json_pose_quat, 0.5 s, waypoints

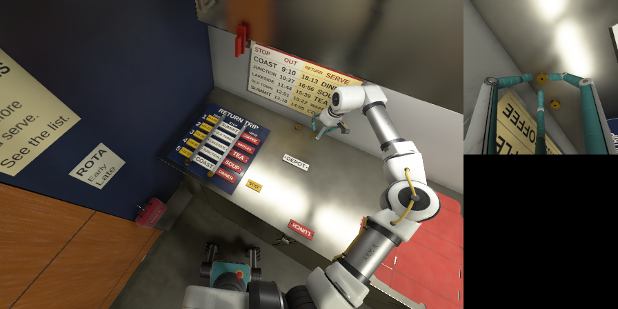R 760 -360 43, 16 -7 -98, -8 99 -8, 40, tips 0 -27 199, 22 13 199, -23 13 200. Base. Camera 214 -2 821, 45 5 -89, 10 -99 -1
{"arm": {"position": [0.760, -0.360, 0.043], "rotation": [0.079, -0.041, 0.995, -0.039], "gripper": 0.040, "thumb": [0.000, -0.027, 0.199], "index": [0.022, 0.013, 0.199], "middle": [-0.023, 0.013, 0.200]}, "base": [0.000, 0.000, 0.000]}

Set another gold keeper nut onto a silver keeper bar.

{"arm": {"position": [0.762, -0.359, 0.015], "gripper": 0.037, "thumb": [0.000, -0.025, 0.199], "index": [0.021, 0.013, 0.199], "middle": [-0.022, 0.013, 0.199]}}
